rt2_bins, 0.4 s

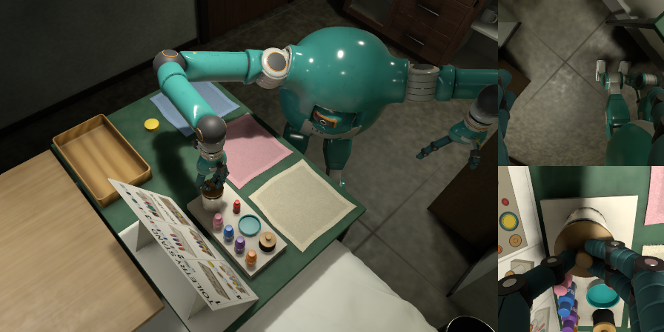R 471 -363 133, 4 -2 -100, -75 66 -5, 8, tips 0 -13 145, 12 12 146, -12 12 147. L 331 301 223, 0 0 -100, 0 -100 0, 126, tips 0 75 145, 12 -74 147, -12 -74 147. Base. Camera 1049 -225 1057, -58 -3 -81, -13 99 5

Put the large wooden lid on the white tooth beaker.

0 128 128 126 125 126 128 255 128 128 128 128 128 128 128 128 128 128 128 128 128 128 128 0 128 128 128 128 128 128 128 128 128 128 128 128
